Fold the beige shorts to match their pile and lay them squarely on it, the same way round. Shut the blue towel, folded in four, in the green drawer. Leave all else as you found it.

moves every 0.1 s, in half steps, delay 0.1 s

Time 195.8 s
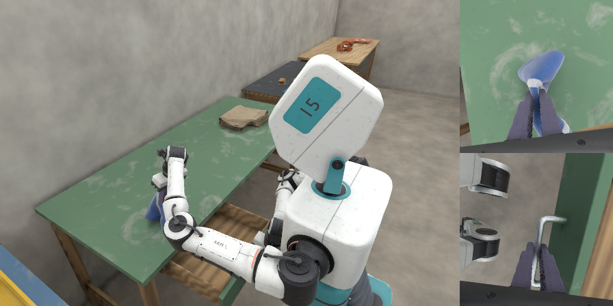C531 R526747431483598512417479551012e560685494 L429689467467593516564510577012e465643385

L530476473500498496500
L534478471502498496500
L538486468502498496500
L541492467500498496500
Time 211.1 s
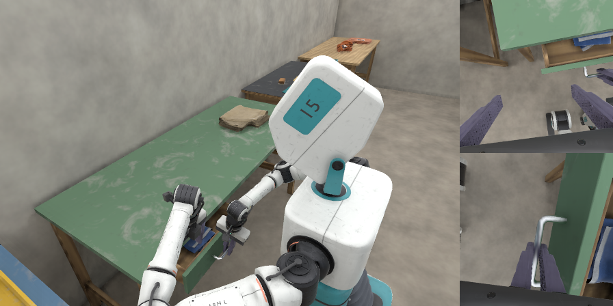C531 R491747453484598511417480552012e555675497 L459688401485599509556501583128e460642324

R452500529
R452500529
R457500524
R463500521
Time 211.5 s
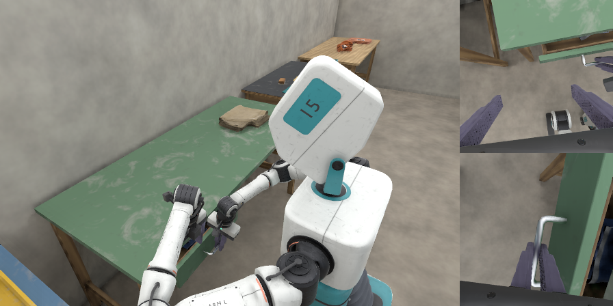C531 R481747459484598511417480552012e552673496 L459688401485599509556501583128e460642324

R470500518
R474500515
R477500513
R481500510
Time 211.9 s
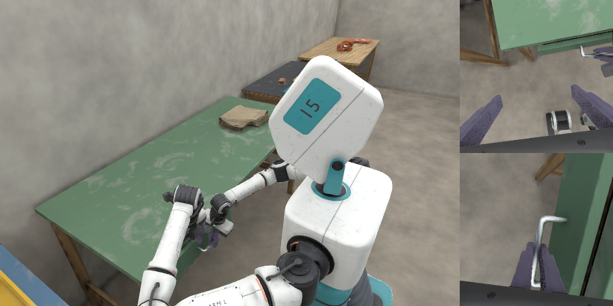C531 R475747463484598511417480552012e550672494 L459688401485599509556501583128e460642324

R485500508
R487500507
R491500504
R494500503
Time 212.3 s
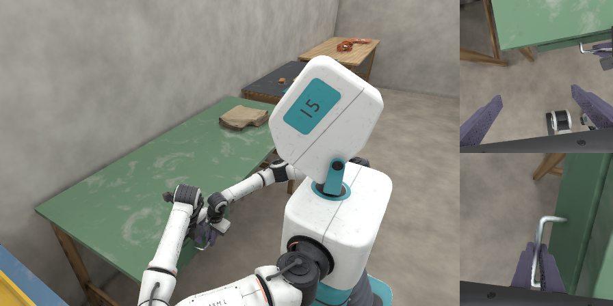C531 R472747464483598511417480552012e549672493 L459688401486599509556501583128e460642324

R494500503
hold
hold
hold
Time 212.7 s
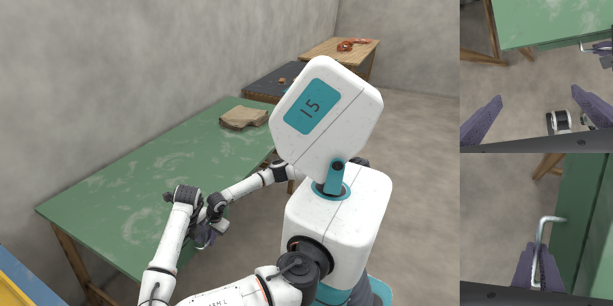C531 R472747465483598511417480552012e548672493 L459688401486599509556501583128e460642324

R497500501499502502518
hold
hold
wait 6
R500500500500500500500
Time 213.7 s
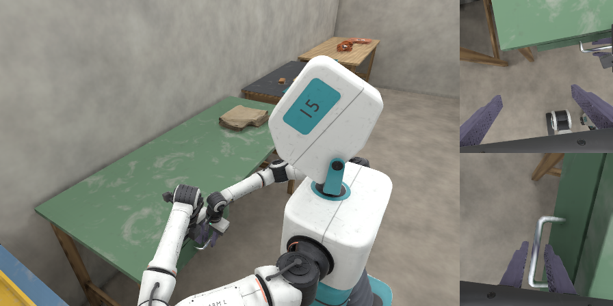C531 R471747465483598511417480552030e549672493 L459688401486599509556501583128e460642324

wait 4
R500496500
R503490499
R505478498
R506468497
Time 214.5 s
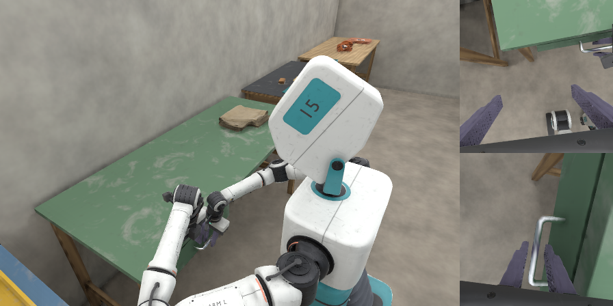C531 R472746465483598511417480552030e549671493 L459688401486599509556501583128e460642324

R506458497
R508450493
R508446493
R510448494
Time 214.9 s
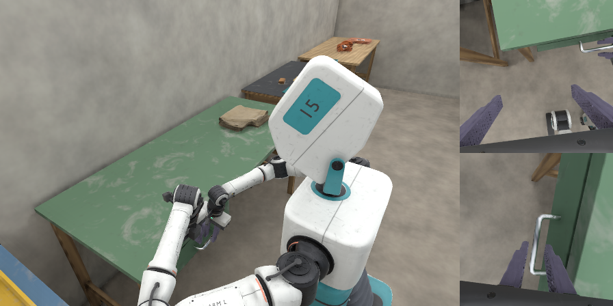C531 R473737464482598511417479552030e549667496 L459688401486599509556501583128e460642324

R506462497
R504484497
hold
hold
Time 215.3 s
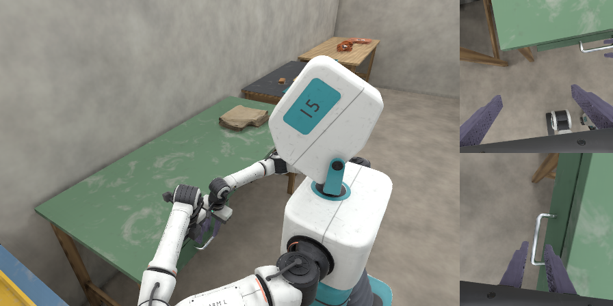C531 R475729463483598511417479552030e549664497 L459688401486599509556501583128e460642324

R504494500500500500540
R512484500500502500540
R524472502500504500540
R535460503500504500540
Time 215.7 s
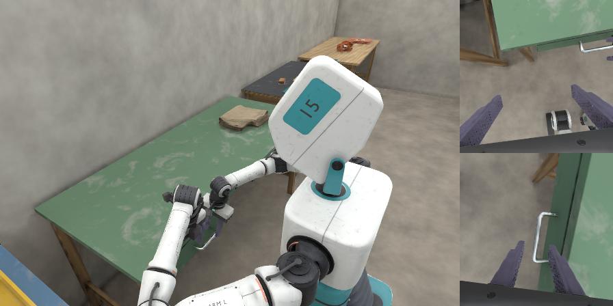C531 R477726463483598511418479553055e549663498 L459688401486599509556501583128e460642324

R546452507500504500540
R553446511499506502540
R556448515497506501540
R558452518498508499531
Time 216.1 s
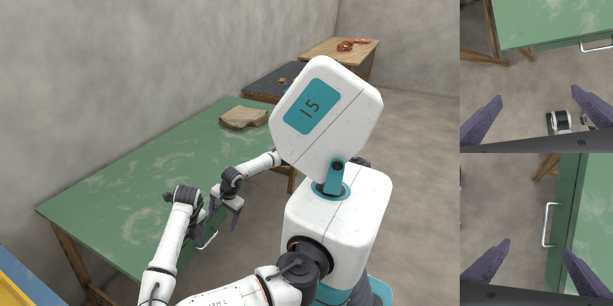C531 R487715464481598511420478556108e555659505 L459688401486599509556501583128e460642323

R560454524499510497500
R560456528497512496500
R560462533496512498500e548470533
R560466537496512498500e556464535
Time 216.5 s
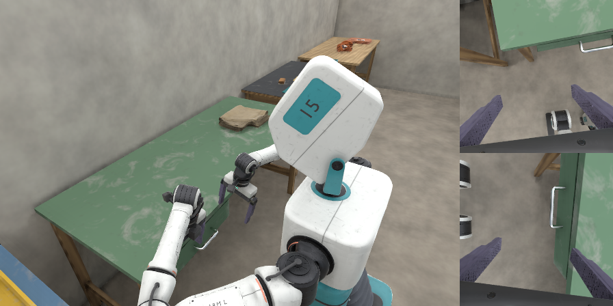C531 R500705470483598511425480563128e564656512 L459688401486599509556501583128e460642323

R560468540496512498500e561470533
R559470541496512498500e561484526
R553476540496510498500e559490521
R544482536497508496500
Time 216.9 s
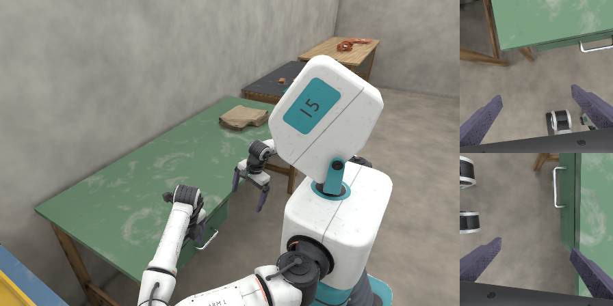C531 R514698479484598510431481570128e578650519 L459688401486599509556501583128e460642323

R531490526499506497500
R518494517498504499500
hold
R502500501
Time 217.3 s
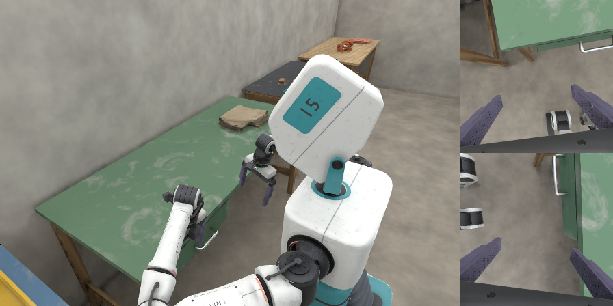C531 R520695484485598509433483573128e587648522 L459688401486599509556501583128e460642323

hold
hold
hold
hold
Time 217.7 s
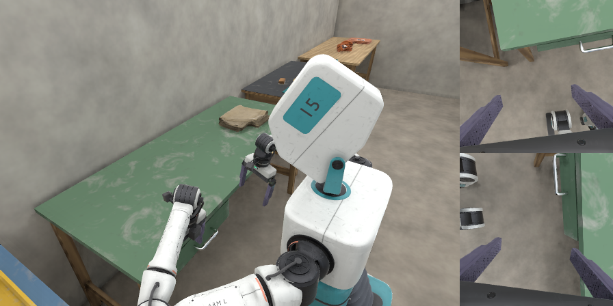C531 R520695484485598509433483573128e587648522 L459688401486599509556501583128e460642323

hold
hold
hold
hold
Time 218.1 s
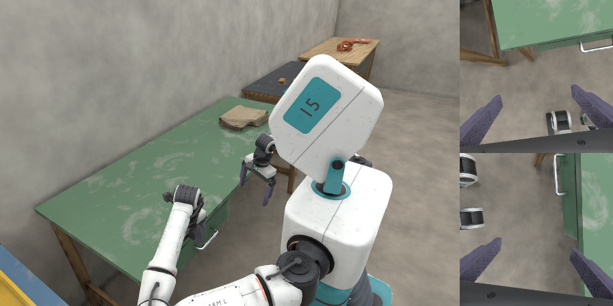C531 R520695484485598509433483573128e587648522 L459688401486599509556501583128e460642323

done
